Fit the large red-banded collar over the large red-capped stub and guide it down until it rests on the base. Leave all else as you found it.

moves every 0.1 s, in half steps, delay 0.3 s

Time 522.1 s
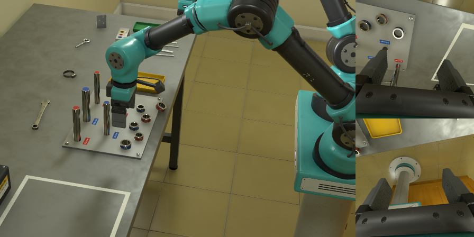C534 R524723732499600500517500599094 L480737607501600500483500401094

hold
L503502505498506498500
L506504511497518493496
L510506522496532487500
L516510533495544483500
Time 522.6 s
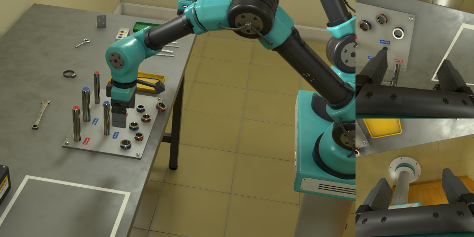C534 R524723732499600500517500599094 L481737608501600500481500402094

L519514540491552480500
L519512540487556481495
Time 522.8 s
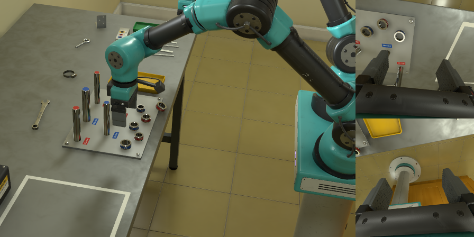C534 R524723732499600500517500599094 L481738609504600499474500404090

L518514544485558481500
L518512544485556483497
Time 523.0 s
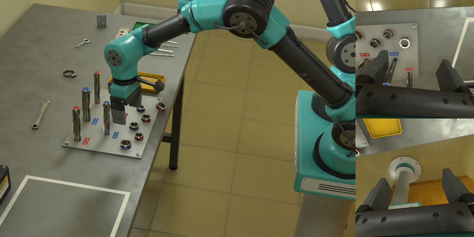C534 R524723732499600500517500599094 L483739613511599495456500410090

L516512544482556485500
L516512544480556486497
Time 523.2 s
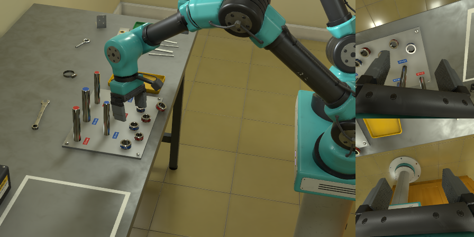C534 R524723732499600500517500599094 L486740618516598487437500422085

L516514546480556488500
L517514550479558492500
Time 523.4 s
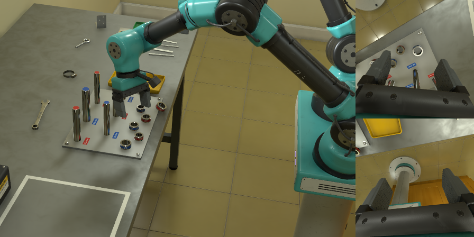C534 R524723732499600500517500599094 L488741622518596477422500437082

L517514550479558494500
L517514552478556496495
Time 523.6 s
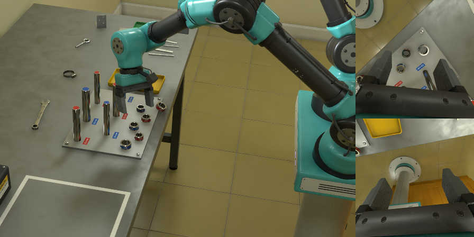C534 R524723732499600500517500599094 L489743627517593466410500456079

L515514550478556500500
L517514552477558502497
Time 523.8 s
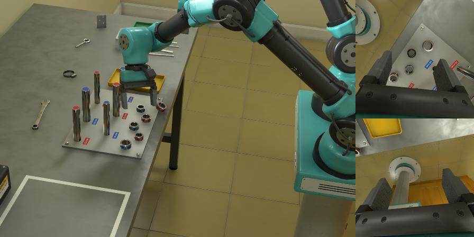C534 R524723732499600500517500599094 L491744633510589456403500477079

L517512552477556504500
L519514554477556506500
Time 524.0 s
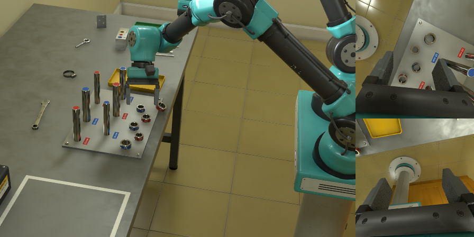C534 R524723732499600500517500599094 L493746640498584445400500504074

L521514555480556509500
L521514555482558511495
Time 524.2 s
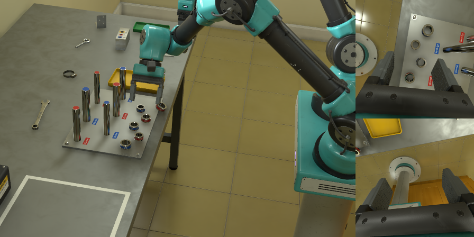C534 R524723732499600500517500599094 L495747644488580441402500520071

L521514555481558513500
L523514555483556515497
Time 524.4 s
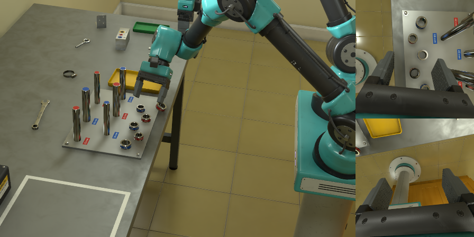C534 R524723732499600500517500599094 L497749650473574439409500541071

L523516555485556518500
L523520551487558518497
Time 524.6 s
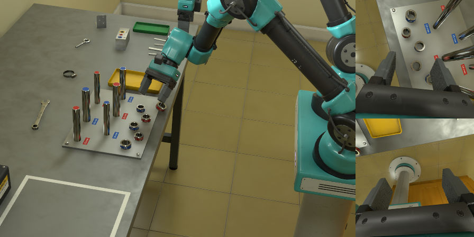C534 R524723732499600500517500599094 L500751657452566443423500564066

L520522546491556519500
L519524542492558521496
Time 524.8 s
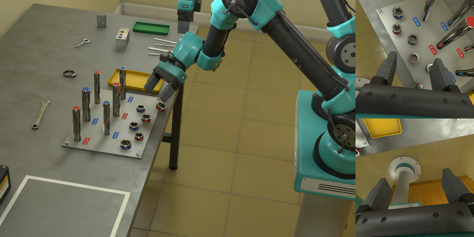C534 R524723732499600500517500599094 L502752662440561448435500576063

L514530533494556521500
L511536526496556522500
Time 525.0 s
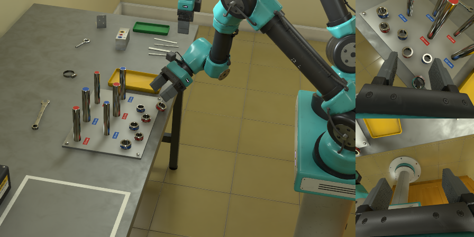C534 R524723732499600500517500599094 L504754668426554460453501588060

L509536518498550520500
L504530509501538516500
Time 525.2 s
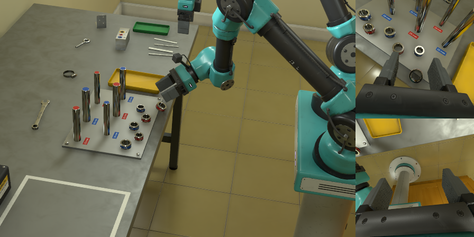C534 R524723732499600500517500599094 L506757672415547476473501596056

L500520502502522511500
L498508498501510504497
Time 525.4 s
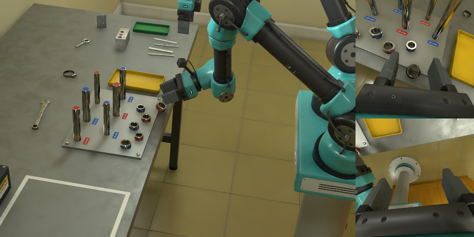C534 R524723732499600500517500599094 L508761675408540494494501600056

L498502498500502500497
hold
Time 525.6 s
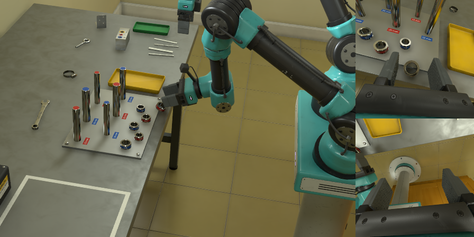C534 R524723732499600500517500599094 L509763676407535505506500600056

hold
hold
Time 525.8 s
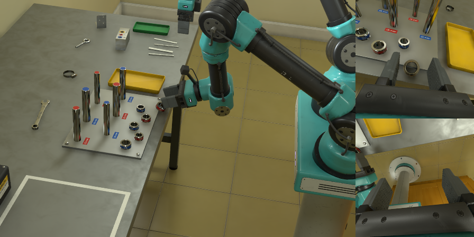C534 R524723732499600500517500599094 L509764676406534508509500600053

L498502500500500500494
L492510499502500502500
L488518498501500504500
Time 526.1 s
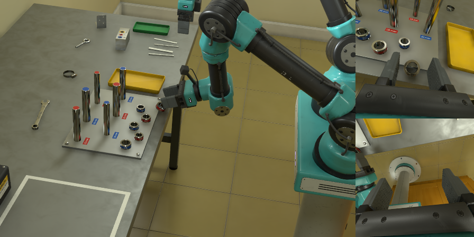C534 R524723732499600500517500599094 L508764676406534508508500600053

L488520498
L490518500500500502500
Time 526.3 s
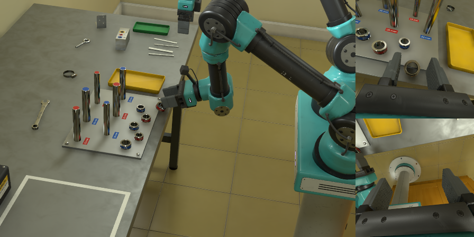C534 R524723732499600500517500599094 L508764676406534508508500600047

L492516501
L496510501
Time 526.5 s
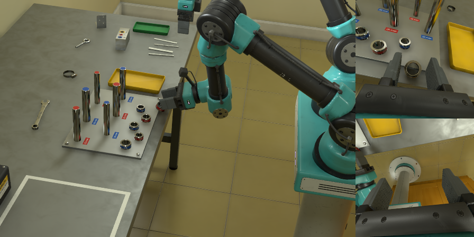C534 R524723732499600500517500599094 L507766676406533508508500600047

hold
hold
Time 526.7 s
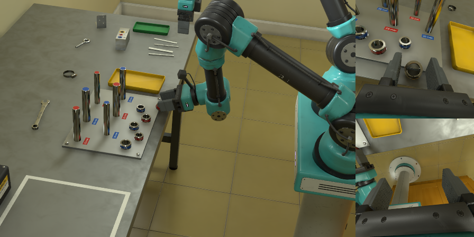C534 R524723732499600500517500599094 L506768676406532508508500600047

L500500500500500500460
L500500500500500500460
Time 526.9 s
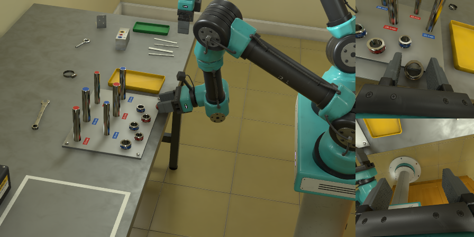C534 R524723732499600500517500599094 L505769676406532508508500600047

L500500500500500500460
L500500500500500500462
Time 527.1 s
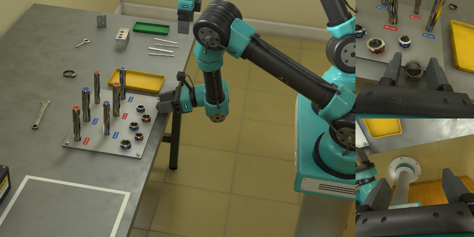C534 R524723732499600500517500599094 L505769676406532508508500600047

hold
hold
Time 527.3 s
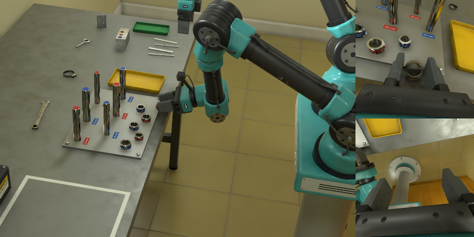C534 R524723732499600500517500599094 L505769676406532508508500600035

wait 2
L498480498
L494456497500500498500
L481432492500498488500
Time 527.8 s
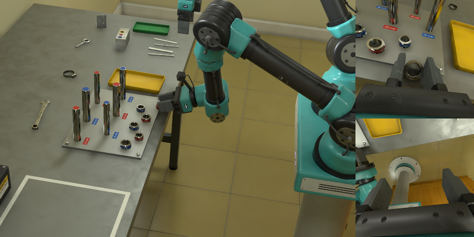C534 R524723732499600500517500599094 L505769676406532508508500600034

L462414487498496475500
L446404482497496469500
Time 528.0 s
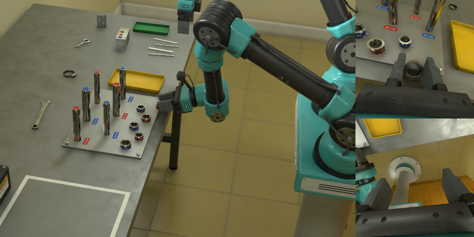C534 R524723732499600500517500599094 L505768676406532508508500600034

L437404476498496467500
L424412472498496467500
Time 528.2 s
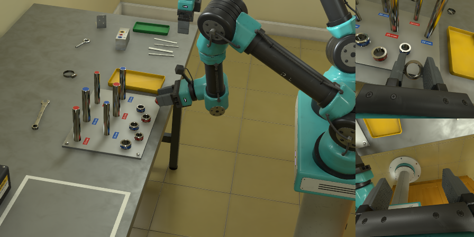C534 R524723732499600500517500599094 L502758675408538506507500600034

L412428468499496471500
L405458464500498480500
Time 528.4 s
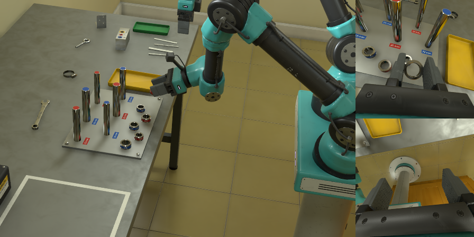C534 R524723732499600500517500599094 L496748673413549505505500600034

L405484462500500488500
L426506470499500494500
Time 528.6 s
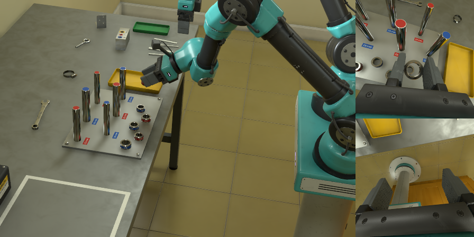C534 R524723732499600500517500599094 L487739669420559503504500600034

L455516482
L481514492500500500500
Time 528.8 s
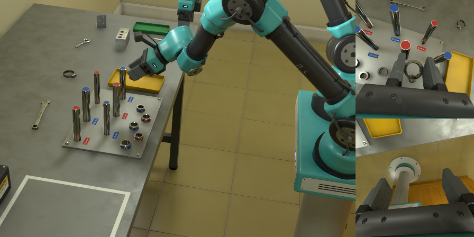C534 R524723732499600500517500599094 L479735666423564502503500600034

hold
hold
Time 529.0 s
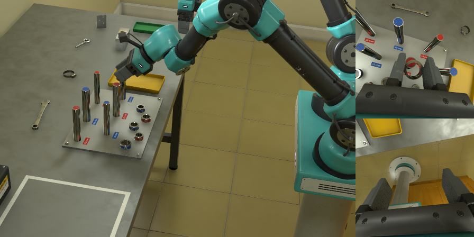C534 R524723732499600500517500599094 L469736663425567502503500600034

L500500500
L500500500500500500506
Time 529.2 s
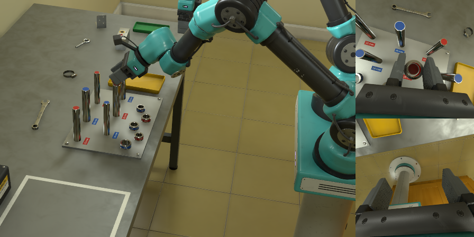C534 R524723732499600500517500599094 L468737662425567503503500600034

L500502502
L499502504
L500504502
L502508500
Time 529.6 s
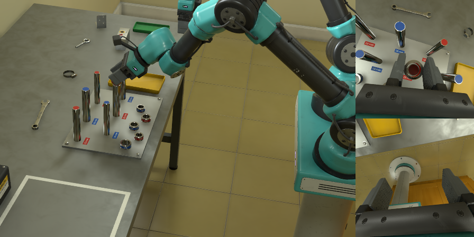C534 R524723732499600500517500599094 L467737662425567503503500600034

L500510500
L500510500
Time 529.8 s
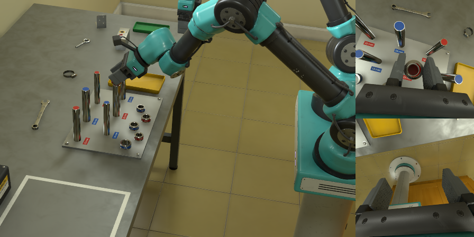C534 R524723732499600500517500599094 L467738662425567503503500600034

L500512500
L500514500
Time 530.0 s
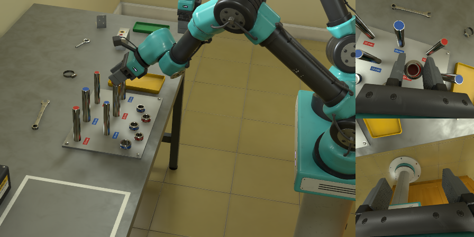C534 R524723732499600500517500599094 L467738662425567503503500600034

L500516500
L500522500
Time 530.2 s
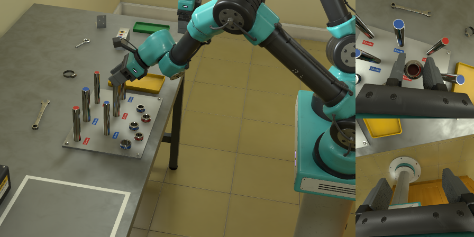C534 R524723732499600500517500599094 L467740662425567503503500600034

L500536500
L502546500
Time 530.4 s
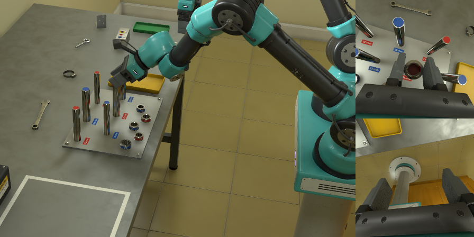C534 R524723732499600500517500599094 L467741663425566503503500600034

L502556498
L500564498
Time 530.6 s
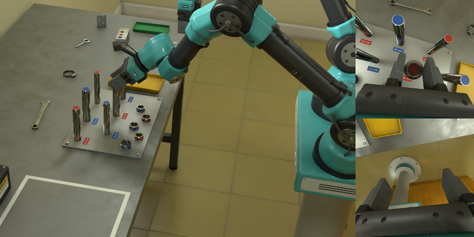C534 R524723732499600500517500599094 L467743663425566503503500600034

L500566500
L500562500
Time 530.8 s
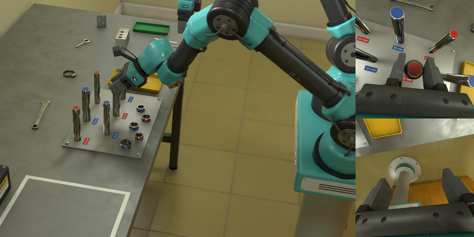C534 R524723732499600500517500599094 L467748663425566503503500600034

L502552500
L500540498
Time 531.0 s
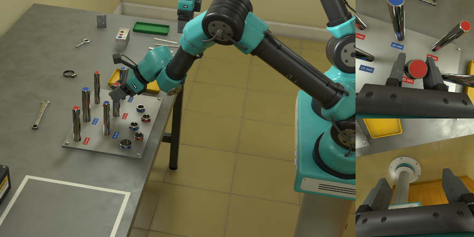C534 R524723732499600500517500599094 L467757663425566503503500600035

L500526498
L502518500
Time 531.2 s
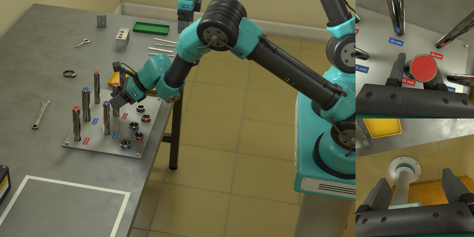C534 R524723732499600500517500599094 L467764663425567503503500600034

L500510500
L500504498
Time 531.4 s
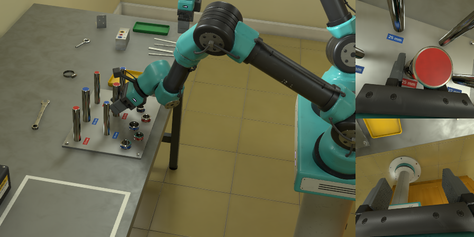C534 R524723732499600500517500599094 L467768663425566503503500600034

hold
hold
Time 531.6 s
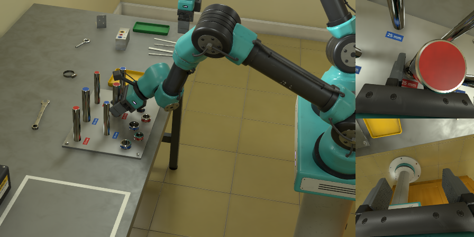C534 R524723732499600500517500599094 L467769663425566503503500600034

L500500500500498498512
hold
hold
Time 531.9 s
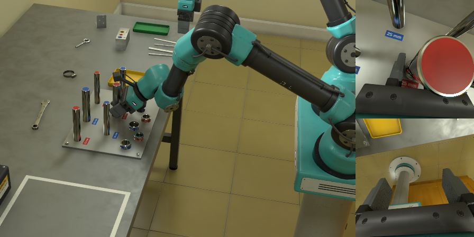C534 R524723732499600500517500599094 L467770663425566503504500600034

hold
L500490500
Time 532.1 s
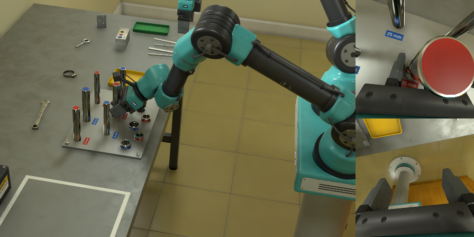C534 R524723732499600500517500599094 L467770663426567502503500600044

L500474500
L500452500498502502509
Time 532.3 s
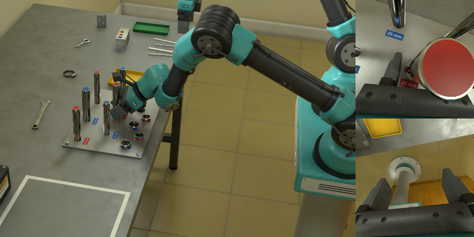C534 R524723732499600500517500599094 L467770662426567502503500600046

L500430500
L500410502500500500516
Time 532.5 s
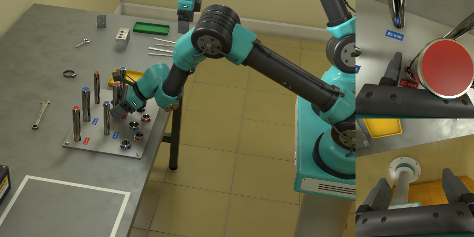C534 R524723732499600500517500599094 L467768662426567502503500600046

L500400500
L500402500500500500512
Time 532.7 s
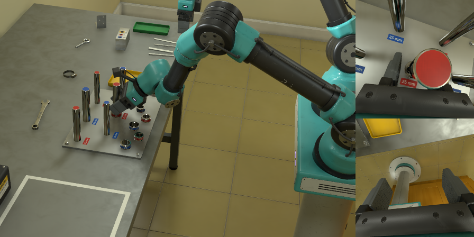C534 R524723732499600500517500599094 L467764662425567502503500600051

L500408500
L500428500500500500505
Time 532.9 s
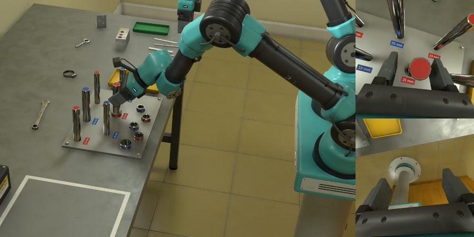C534 R524723732499600500517500599094 L467754663425567502503500600064

L500450500
L498474500
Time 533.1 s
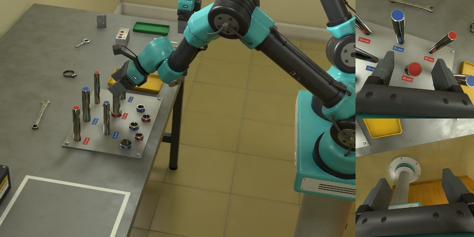C534 R524723732499600500517500599094 L467743662425567502503500600076

L500488502
hold
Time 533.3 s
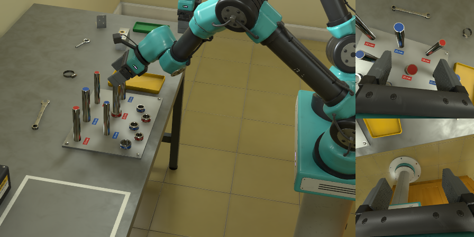C534 R524723732499600500517500599094 L468735663425567502503500600081

hold
hold
